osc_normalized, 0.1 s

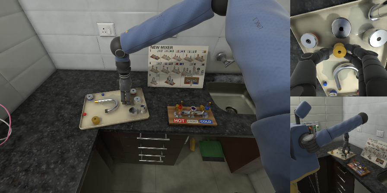R 728 45 34, 0 1 -100, -99 15 0, 29, tips 0 -26 176, 15 26 178, -15 25 177. Base. Head -6 44. Camera 139 -11 619, 71 -7 -70, -10 -99 0

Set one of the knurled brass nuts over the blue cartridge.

[0.000, 0.000, 0.000, 0.000, 0.000, 0.000, 0.81, 0.000, 0.000, 0.000, 0.000, 0.000, 0.000, 0.000, 0.000, 0.000, 0.000, 0.000, 0.000, 0.000, 0.000]
